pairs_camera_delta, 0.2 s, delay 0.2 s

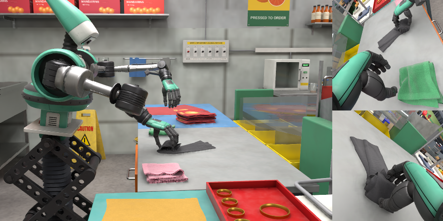R 6 151 1540, 26 96 10, 95 -23 -22, 51, tips 15 14 125, 21 80 126, 4 80 125, -13 80 122, -27 81 110. L 11 -31 1852, 0 99 17, -41 -15 90, 47, tips 15 -16 124, 21 -78 125, 4 -78 126, -13 -78 122, -28 -80 109. Base. Camera 1240, 0 -99 -17

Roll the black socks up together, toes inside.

R: position x=+0 y=+5 z=+0 rotation rx=+0.0 ry=+0.5 rz=+0.1 grip=+1 thumb thumb_x=+0 thumb_y=-1 thumb_z=+0 index index_x=+0 index_y=+0 index_z=+0 middle middle_x=+0 middle_y=+0 middle_z=+0 ring ring_x=+0 ring_y=+0 ring_z=+0 little little_x=+0 little_y=+0 little_z=+0 | L: position x=+0 y=+0 z=+0 grip=+1 thumb thumb_x=+0 thumb_y=+0 thumb_z=+0 index index_x=+0 index_y=+0 index_z=+0 middle middle_x=+0 middle_y=+0 middle_z=+0 ring ring_x=+0 ring_y=+0 ring_z=+0 little little_x=+0 little_y=+0 little_z=+0 | base forward=+0 left=+0 turn_left=+0.0
